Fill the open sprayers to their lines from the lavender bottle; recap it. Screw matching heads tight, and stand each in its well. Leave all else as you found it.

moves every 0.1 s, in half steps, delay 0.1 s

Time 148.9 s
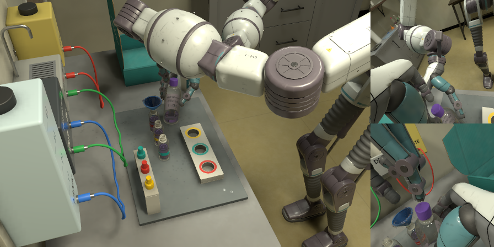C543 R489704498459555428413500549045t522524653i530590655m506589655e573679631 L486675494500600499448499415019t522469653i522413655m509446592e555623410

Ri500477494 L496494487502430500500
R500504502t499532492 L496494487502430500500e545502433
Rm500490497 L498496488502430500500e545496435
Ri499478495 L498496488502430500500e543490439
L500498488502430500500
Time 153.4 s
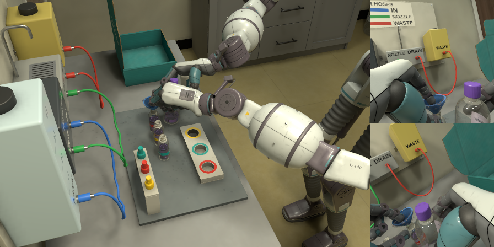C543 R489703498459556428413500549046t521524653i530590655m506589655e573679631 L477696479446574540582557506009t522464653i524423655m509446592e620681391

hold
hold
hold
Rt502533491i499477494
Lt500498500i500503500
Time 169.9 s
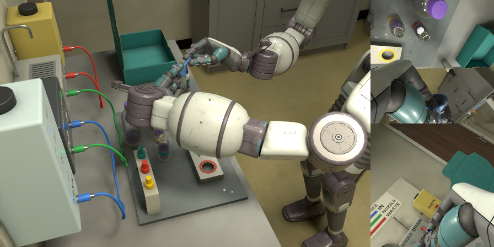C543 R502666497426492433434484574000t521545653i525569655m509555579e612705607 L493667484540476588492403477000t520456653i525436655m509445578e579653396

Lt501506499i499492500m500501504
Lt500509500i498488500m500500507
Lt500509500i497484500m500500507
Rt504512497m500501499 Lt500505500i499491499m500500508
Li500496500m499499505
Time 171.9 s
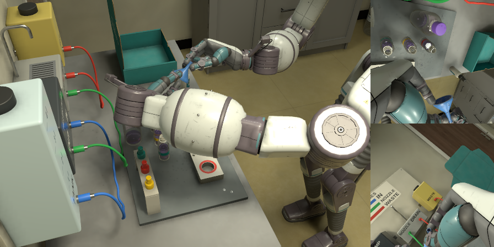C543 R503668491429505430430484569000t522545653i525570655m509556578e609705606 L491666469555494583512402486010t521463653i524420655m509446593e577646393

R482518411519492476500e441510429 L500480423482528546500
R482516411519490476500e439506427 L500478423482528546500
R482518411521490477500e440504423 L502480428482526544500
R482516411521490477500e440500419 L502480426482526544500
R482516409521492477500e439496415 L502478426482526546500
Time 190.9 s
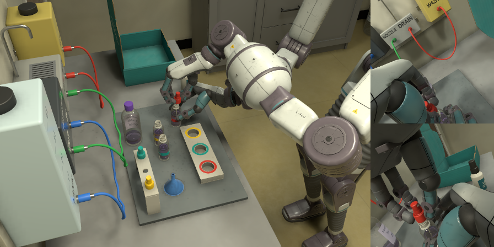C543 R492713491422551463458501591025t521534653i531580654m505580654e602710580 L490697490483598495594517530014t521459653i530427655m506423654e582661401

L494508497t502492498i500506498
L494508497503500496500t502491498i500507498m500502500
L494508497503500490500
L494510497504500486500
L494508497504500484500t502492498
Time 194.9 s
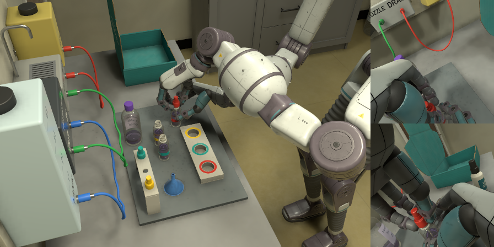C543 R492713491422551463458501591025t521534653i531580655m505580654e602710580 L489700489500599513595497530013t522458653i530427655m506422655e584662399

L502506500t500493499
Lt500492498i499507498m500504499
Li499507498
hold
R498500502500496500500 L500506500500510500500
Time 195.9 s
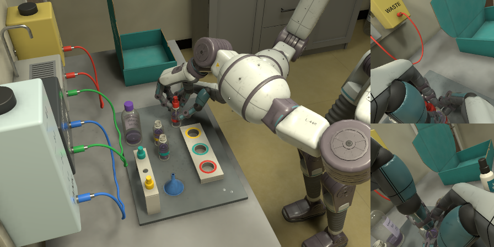C543 R492713491429551451444501583025t522534653i531580654m505579654e601708590 L489700489500600506596501474013t522458653i529428655m506423655e585654389

R497500506500474500500 L500500498494584503500
R497500506500476500500 L500500498496580501500e470430486
R499500504500476500500 L500500498496578501500
R499500504500476500500 L498500498498576502500
R497500504500478500500 L498500498500576500500
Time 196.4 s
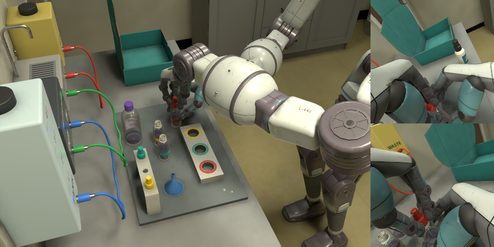C543 R492713492441551437427501569025t522534653i531580655m505579654e596703604 L489700488500600500555500417013t522459653i529428655m506423655e580638384

R497500504498476500500e477470553 L498500498500578500500
R497500504498474500500 L498502498500584500500e455492546
R497500504500472500500 L498500500498588500500e444484559
R495500503500470502500 L498500500498598498500
R495500503500468500500t502536487m501488496 L498502500498610498500e425484595
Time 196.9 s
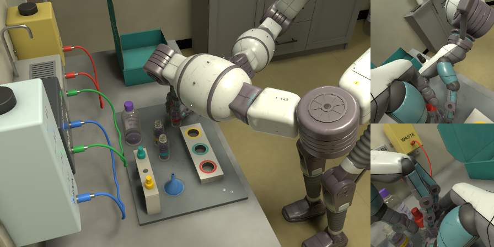C543 R491713492455551426415501552025t522534653i531580655m505579654e590695617 L490700488499600500488500401013t522459653i529428655m506423655e571635393

R495500503500466500500 L496502499500618498500
R496500501500464500500e452440558 L496500501498616500500e426470611
R496500501500474500500 L497500504498582500500
L497498504496540499500
Rt502535488i498478492 Lt498491498m500502499
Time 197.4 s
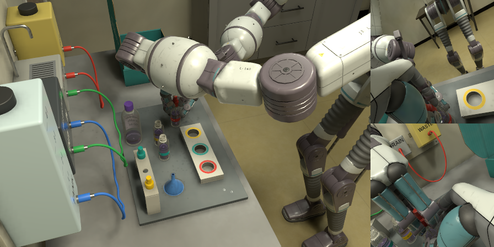C543 R491712492475550417404501529025t522534653i531580655m506579655e581683631 L489700488499600501418500443013t523459653i529428655m506424655e555630415

R503502496500500500500
hold
Rt502534488
Rt502533488 Lt499495498i500504498m500502499
Rt502533489i500479493m501488495 L500502502500498500500t500499500i500501500m500501500
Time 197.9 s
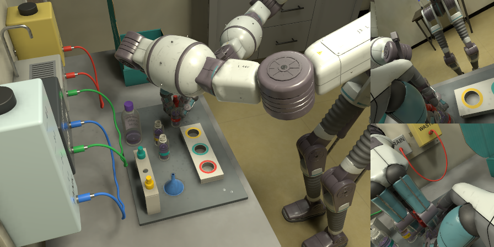C543 R491712492475550417404501529025t522534653i529580655m505579655e580682631 L489700487500600500417500445013t522459653i529428655m506423655e554630417

L500502500500496500500t500501500i500499500m500499500
L500502500502494500500
R503502496500506500500 L500502502502478500500t500501500i500499500m500499500
R505502497500518500500 L500500502500440500500t500501500i500499500m500498500e532514446
R507502495500528500500 L500500502500404500500t500504500i500496500m500496500
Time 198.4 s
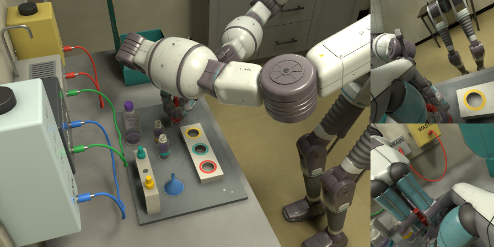C543 R491712492473550418405501531025t521534653i530580655m506579655e581683631 L489700488500600500423500436016t522461654i530426655m505422655e555631415

R509502493500534500500e543558439 L500500498502386500500t499507499i500490499m500494499e569518396
R509502493500536500500e541556435 L500498498504386501500t499505500i500489499m500497500
R507502495500534500500 L500498498504396501500i500494499
R505502497500530500500 L500500502504406503500t500499500i500499500m500501500
R506502497500528500500 L499502504502414502500t500499500i500502500
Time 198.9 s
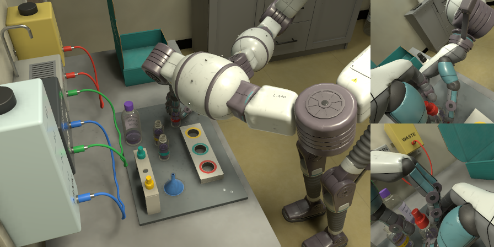C543 R491713492453550427416501555025t521534653i530580655m506580655e590695618 L489700488501600499505499400029t522467653i530416654m506419654e569634393

R505502497502526500500 L502500502502422500500
R505502495500526500500 L502500502502426500500e540526473
R503502496500526500500 L500500500502424502500e549574493
R505502497500528500500e518526440 L500502502502418502500e556618518
R504502499500528500500 L496500497500414502500e552624535
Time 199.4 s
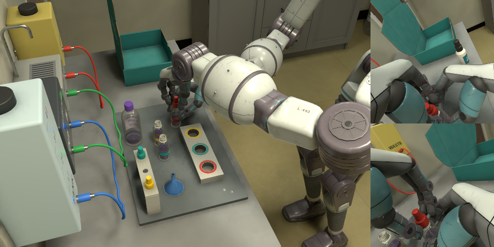C543 R492713492439551439429501571025t521534653i530580655m506580655e597703605 L489700488501600500567500426028t522466653i530418654m506418654e580639385

R505502497500530500500 L496500499498408502500
R503502494500530500500 L496500499498402502500
R503502494500532500500 L496500499498396502500
R503500494500534500500 L498502500496390499500e478560588
R505500495500528500500 L498500500496412499500
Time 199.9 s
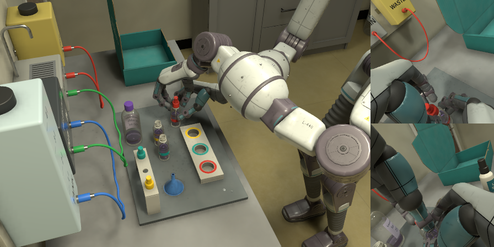C543 R492713491426551456449500586025t521534653i530580655m506580655e601708589 L488700488500600502600500500027t522466653i530418654m506418654e587662396

R503500496500516500500 L500500502496454499500
L498502498
L500502498496498499500
hold
hold
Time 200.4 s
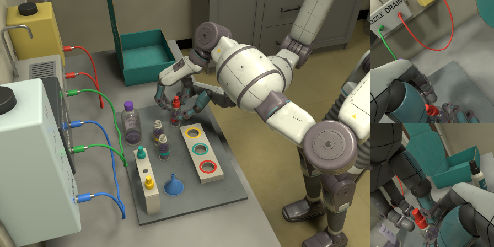C543 R492713491422551463458500591025t521534653i530580655m506580655e603710580 L488700488500600501595500530027t522466653i530418654m506418654e583668407

Lt500498500i500501500m500502500
L500502500t500495500i500504500m500505500
L500502500500502500500
Lt499500500i500504500m500505500
L500500500500502500500i500504500m500505500
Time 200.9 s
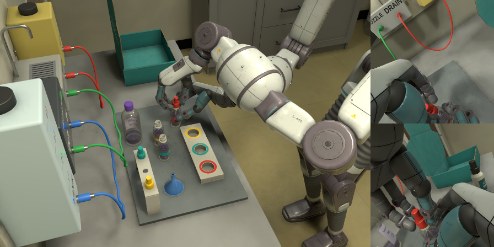C543 R492713491422551463458500591025t521534653i530580655m506580655e603710580 L488700488500600500596500529021t522463654i530421654m506423654e583668407

Lt500502500i500504500m500505500
L500500500500502500500i500504500m500505500
Li500504500
L500500500500502500500i500504500m500500499
R500502502500498500500 L500502500500510500500t500494499i500501500m500501500
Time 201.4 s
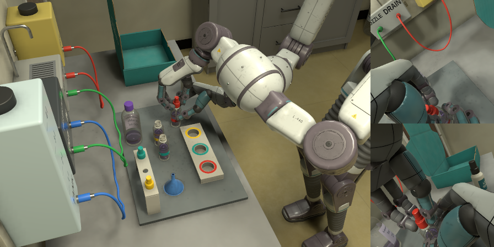C543 R492713491422551463458500591025t521534653i530580655m506580655e603710580 L488700488500600500596500528018t521466654i530427654m506428655e583668406

R497502504500488500500 L502502500500546500500t500493498i500500499m500501499e512476455
R497502506500476500500e485486563 L504504499500586500500
R497500506500468500500 L505502497500604500500t500495499i500502499m500503499
R497500506500468500500 L503502496502602500500t499495499i500504499
R495502507500470500500 L502502498502596500500t499494499
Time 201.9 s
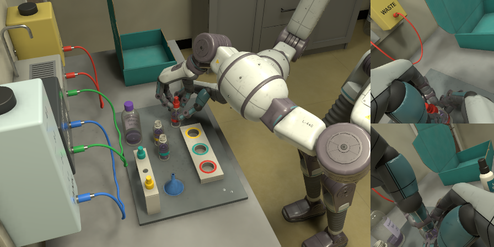C543 R492713491429551451443500582025t521534654i530580655m506579655e601708589 L489700488500600499596499472015t522462653i530427654m505428654e586660395

R495500507500472500500 L502502498504590501500t499493499i500505499m501504499e485432460
R495500505500474498500 L500504498504588499500t499493498m501504498e464406467
R495500505500476500500 L500504498502584498500i500505498e449390477
R495502505500476500500 L499504496502580498500e448410497
R495502505500476500500i500481494m500489496 L499504496502578498500
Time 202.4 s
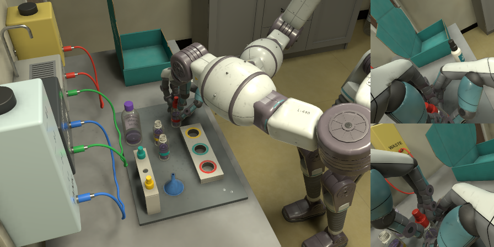C543 R492713491442550437427501568025t521534654i530580655m506579654e597703605 L489700488499600499550499413014t522462653i530428654m506428654e580640386

R495500505500474500500 L498502498500582498500
R495500505500474500500e468462560 L500502500500586498500
R493500505500472500500 L498502500500594498500
R493500505500468500500 L498502500498604498500e432490586
R493500505500464500500t502532489 L498502500498612498500
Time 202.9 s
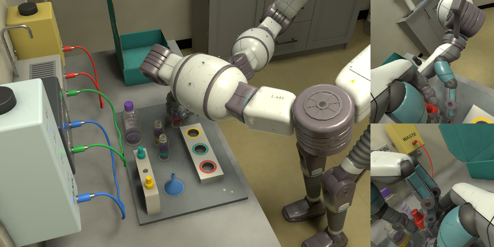C543 R492713491457551425414501550025t522534654i530580655m505579654e590695618 L489700487499600500477500403014t522462653i530428654m506428654e569636395

R493500505500464500500 L498502502498616498500e422470611
R494500503500470500500 L496500501498602498500
R496500501500482500500 L498500502496560497500
L500502500496522497500
R502500498500498500500
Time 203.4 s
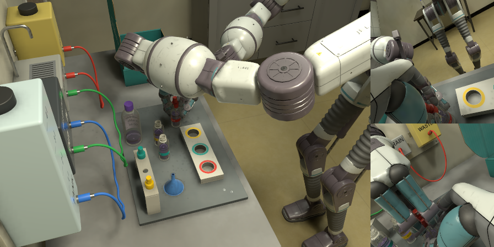C543 R491713492475550417404501530025t522534654i531580655m505579655e581684630 L489700488500600500417500444014t522462653i530428654m506428654e554631416

R502500498
hold
Lt499496499i500502499m500502499
L500500502500498500500t500501500i500501500m500501500
L500500500500496500500i500499500m500499500
